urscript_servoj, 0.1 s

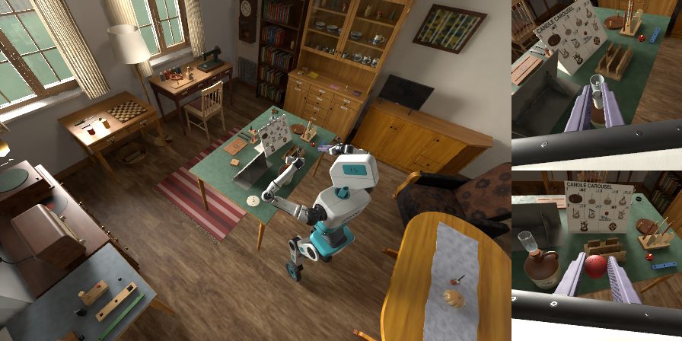R joints 95 50 -50 126 -112 103 60, 496 -202 412, 80 7 -60, 8 -100 0, 41. L joints 89 37 -55 115 -112 83 41, 534 60 377, 67 -41 -62, -53 -85 0, 19. Torso joints 329. Base. Camera -321 932 1589, 55 -35 -76, -48 -88 6
servoj([1.6508, 0.8720, -0.8735, 2.2067, -1.9599, 1.7913, 1.0442]) # right
rq_move(174) # right
servoj([1.5519, 0.6529, -0.9643, 2.0102, -1.9527, 1.4554, 0.7229]) # left
rq_move(218) # left
set_torso([0.329])
set_base([0.000, 0.000, 0.0000])

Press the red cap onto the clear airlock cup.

servoj([1.6513, 0.8719, -0.8735, 2.2052, -1.9592, 1.7901, 1.0418]) # right
rq_move(193) # right
servoj([1.5533, 0.6428, -0.9686, 1.9957, -1.9582, 1.4523, 0.7182]) # left
rq_move(255) # left
set_base([0.000, 0.000, 0.0003])
